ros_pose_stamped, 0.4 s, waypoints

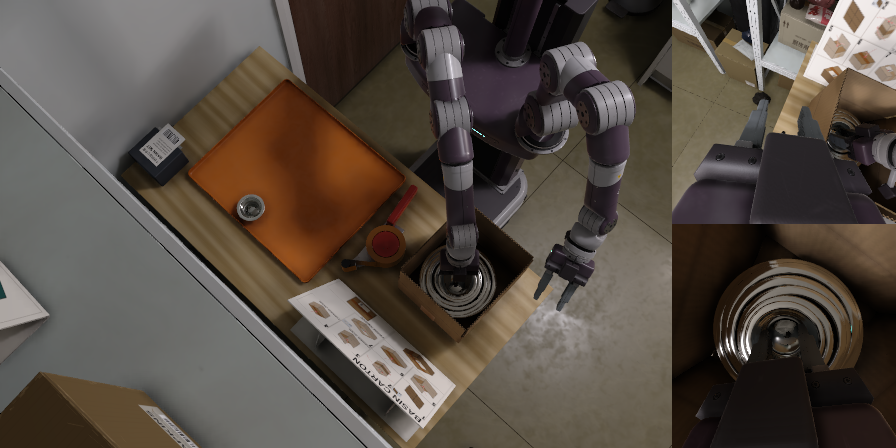R 436 275 906, 20 23 -95, 66 -75 -5, 39. L 368 468 1096, 74 19 -65, 26 -97 1, 45. Base. Camera 853 399 2649, -17 -26 -95, -69 72 -7
right_pose: {position: {x: 0.4360, y: 0.2748, z: 0.9060}, orientation: {x: -0.926, y: -0.344, z: -0.134, w: 0.075}}
right_gripper: {position: 0.0389}
left_pose: {position: {x: 0.3683, y: 0.4677, z: 1.0957}, orientation: {x: -0.899, y: -0.121, z: -0.417, w: 0.051}}
left_gripper: {position: 0.0446}
base: {forward: 0.0000, left: 0.0000, turn_left: 0.000}

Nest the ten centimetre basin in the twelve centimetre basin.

right_pose: {position: {x: 0.4351, y: 0.2739, z: 0.9024}, orientation: {x: -0.927, y: -0.344, z: -0.132, w: 0.077}}
right_gripper: {position: 0.0220}
left_pose: {position: {x: 0.3688, y: 0.4677, z: 1.0955}, orientation: {x: -0.899, y: -0.121, z: -0.417, w: 0.051}}
base: {forward: 0.0001, left: -0.0005, turn_left: 0.000}
